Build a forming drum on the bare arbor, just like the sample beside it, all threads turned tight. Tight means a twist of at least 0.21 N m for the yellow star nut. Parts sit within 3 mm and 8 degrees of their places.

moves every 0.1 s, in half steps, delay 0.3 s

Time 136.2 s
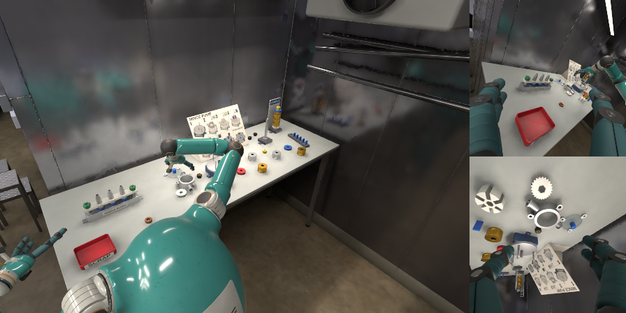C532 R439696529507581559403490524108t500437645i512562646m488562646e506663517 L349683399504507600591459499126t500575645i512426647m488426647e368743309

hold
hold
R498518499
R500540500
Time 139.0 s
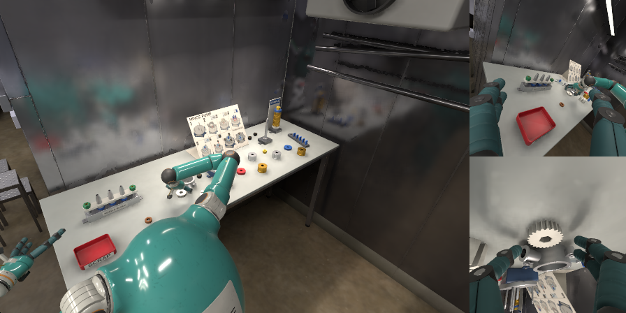C532 R437737528507581558403491524078t500450645i512546646m488546646e503678520 L349683399504507600591459499126t500575645i512426647m488426647e368743309

Rt500509500i500490500m500490500
Rt500509500i500495500m500495500
Rt500512500i500496500m500496500
Rt500502500i500498500m500499500
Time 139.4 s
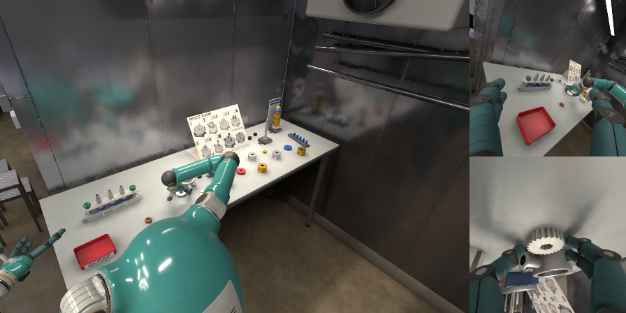C532 R437738528507581558403491524057t500458645i512532646m488531646e503679520 L349683399504507600591459499126t500575645i512426647m488426647e368743309

Rt500505499i500492498m500495499
Rt500508498i500487497m500492498
R500498500t500511498i500487497m500492498
R500488500t500513498i500485498m500492499
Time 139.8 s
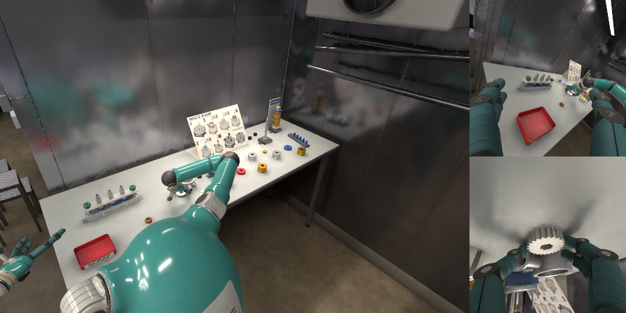C532 R437738528507581558403491524051t500462646i512532647m488528646e503679520 L349683399504507600591459499126t500575645i512426647m488426647e368743309

R500474500i500485497
R502456501t500513498i500484497m500496500e505468496
R500438503i500482496m500497499e508464496
R500424503498500499500
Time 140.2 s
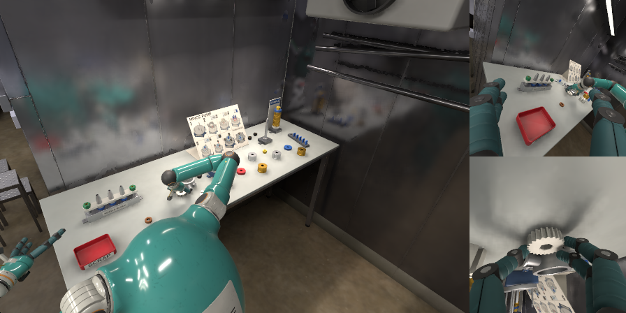C532 R437737528507581558403491524045t500464645i512532647m488520645e503679520 L349683399504507600591459499126t500575645i512426647m488426647e368743309

R502416504
R501410506
R501412506
R504414512500500500500
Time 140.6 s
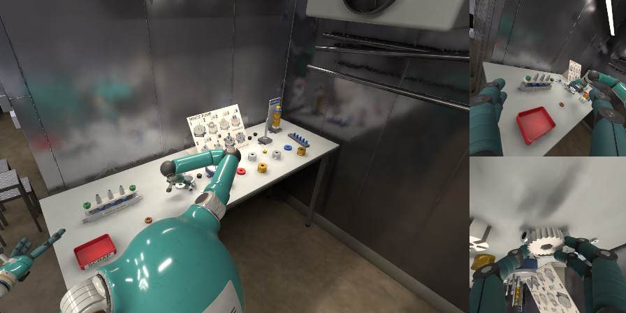C532 R437720529508581558403492524043t500464645i512532647m488516644e505670518 L349683399504507600591459499126t500575645i512426647m488426647e368743309

R503416520
R504418532500498500500
R506422543500496500500
R512426560500490500500
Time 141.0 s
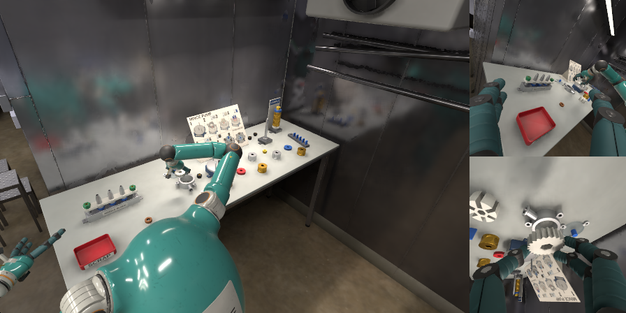C532 R437703531507581557403492524043t500464645i512532647m488516644e505666517 L349683399504507600591459499126t500575645i512426647m488426647e368743309

R513434575500484500500
R513444588502480501500
R515454596503480500500
R517460600501480498500
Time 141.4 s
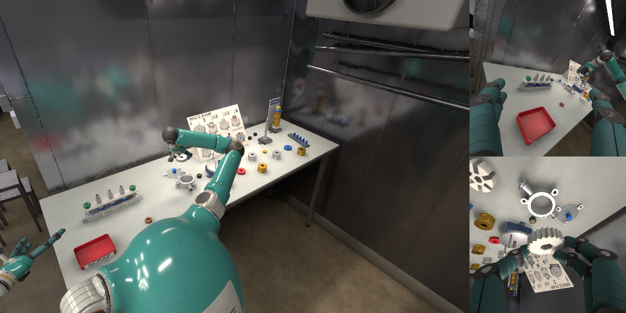C532 R439687542504582557402492518043t500464645i512532647m488516644e507662516 L349683399504507600591459499126t500575645i512426647m488426647e368743309

R515464599500480500500
R514468591502482501500
R512472580503486500500e488496504
R510476566501488498500
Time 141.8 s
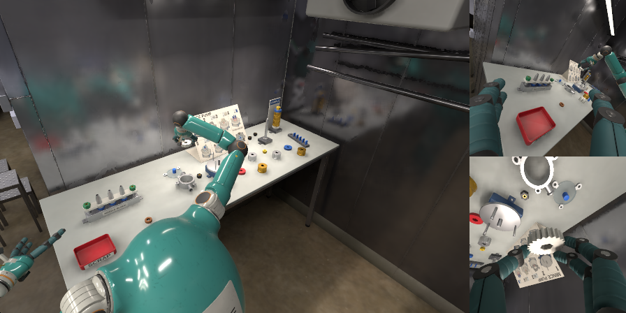C532 R442676566494582557400492502043t500464645i512532647m488516644e511660514 L349683399504507600591459499126t500575645i512426647m488426647e368743309

R507480552501490498500
R503488537502492501500
R503492524502496501500
R502494511
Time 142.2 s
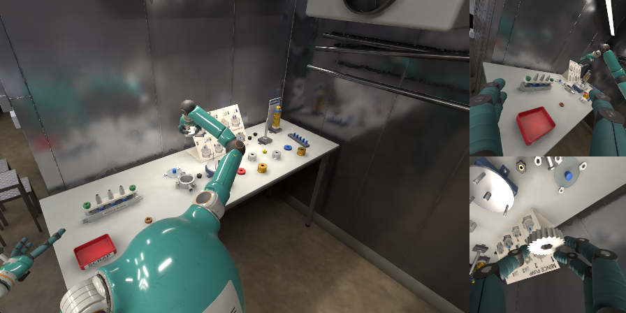C532 R444671579490582556401492493043t500464645i512532647m488516644e508659515 L349683399504507600591459499126t500575645i512426647m488426647e368743309

hold
R500500500
hold
hold
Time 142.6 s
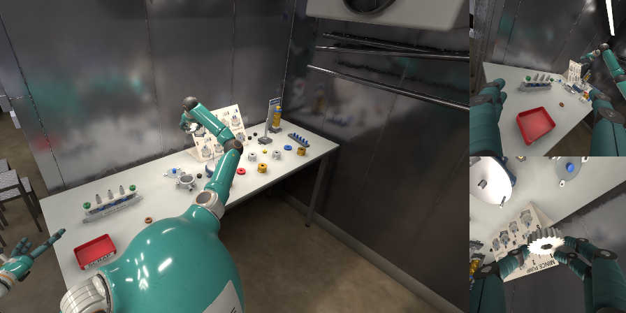C532 R444670584488582556401492491043t500464645i512532647m488516644e506660516 L349683399504507600591459499126t500575645i512426647m488426647e368743309

B500499500
B499497500
B498494500
B497492500
B497489500
R500500500 B496487500
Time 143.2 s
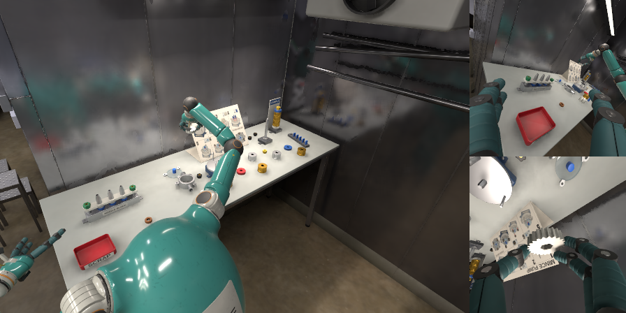C532 R445670584488582556401492491043t500464645i512532647m488516644e507660516 L349683399504507600591459499126t500575645i512426647m488426647e369743310

B496485500
R500500500500498500500 B495483500
R500500500 B494481500
B493480500
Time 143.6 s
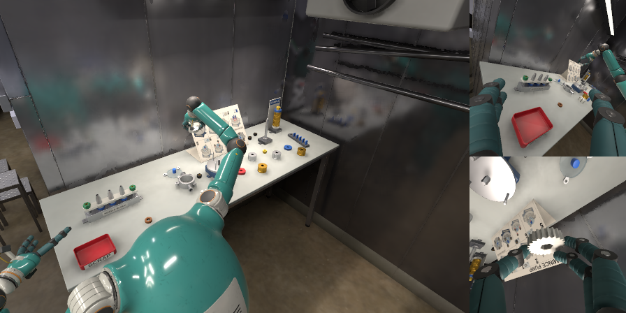C532 R449670587488582556401492491043t500464645i512532647m488516644e512660519 L354683402504507600591459499126t500575645i512426647m488426647e374743313

B493477500
B493475500
B492474500
B491472499
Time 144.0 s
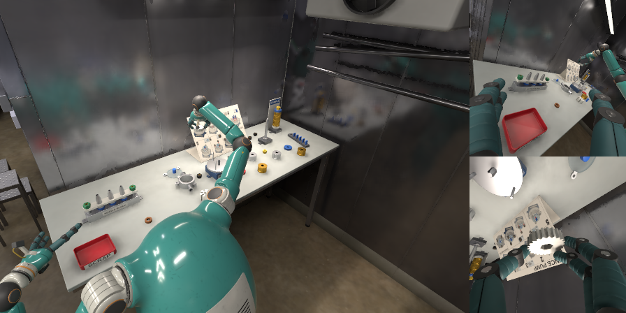C532 R455670591488582556401492490043t500464645i512532647m488516644e518660523 L360683406504507600591459499126t500575645i512426647m488426647e380743316

B491470499
B490468500
B490467500
B490466500
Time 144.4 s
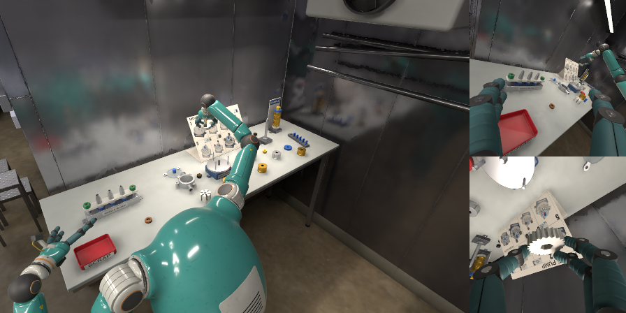C532 R467670599488582556401492490043t500464645i512532647m488516644e531660531 L372683414505507600591459498126t500575645i512426647m488426647e392743325

B489465500
B489464500
B488463500
B488462500
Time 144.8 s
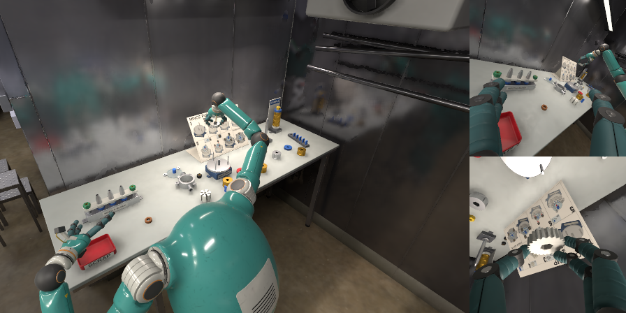C532 R480670607488582556401492490043t500464645i512532647m488516644e544660540 L384683423505507600591459498126t500575645i512426647m488426647e405743333

B488461500
B488460500
B488460500
B488460499
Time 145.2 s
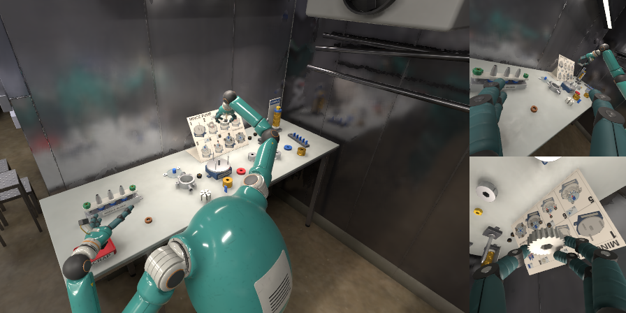C532 R492670615488582556401492490043t500464645i512532647m488516644e554660547 L397683431505507600591459498126t500575645i512426647m488426647e416743340

B488460499
B487459500
B487460500
B488460500
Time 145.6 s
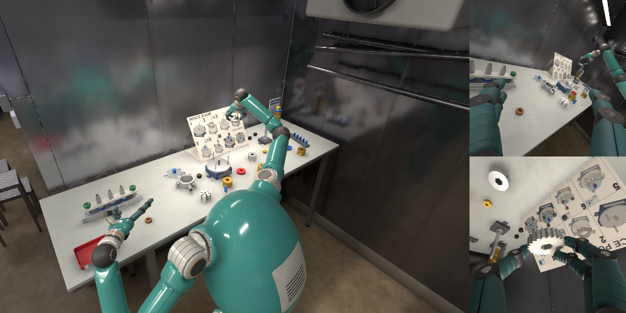C532 R510670627488582556401492490043t500464645i512532647m488516644e574660559 L414683442505507600591459498126t500575645i512426647m488426647e435743353

B488461500
B488461500
B488461500
B489462500
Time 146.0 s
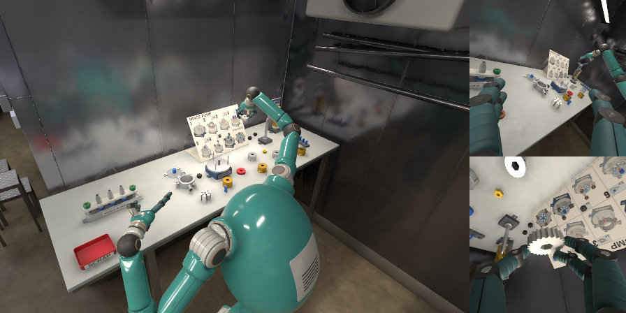C532 R525670637488582556401492490043t500464645i512532647m488516644e589660569 L430683452505507600591459498126t500575645i512426647m488426647e450743363

B489463500
B489464499
Ri500481495 B489465499
B489467500
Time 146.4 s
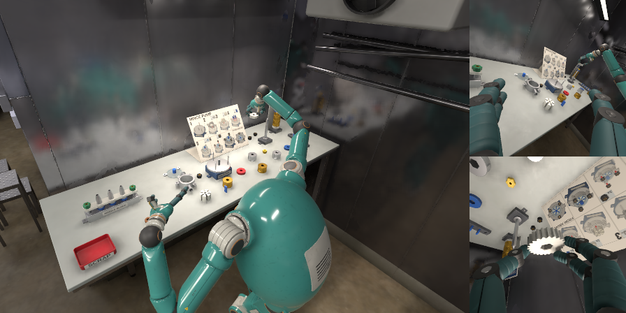C532 R538670645488582556401492490043t500464645i512532647m488516644e600660576 L443683460505507600591459498126t500575645i512426647m488426647e462743370

B490468500
B491469500
B491471500
B492473500
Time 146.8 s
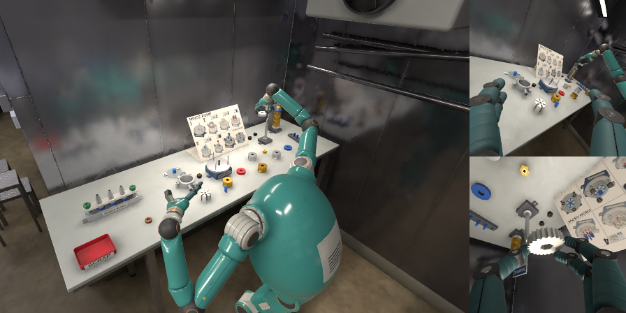C532 R552670654488582556401492490043t500464645i512532647m488516644e614660585 L456683469505507600591459498126t500575645i512426647m488426647e475743379

B492474500
B493476500
B493478500
B494480500
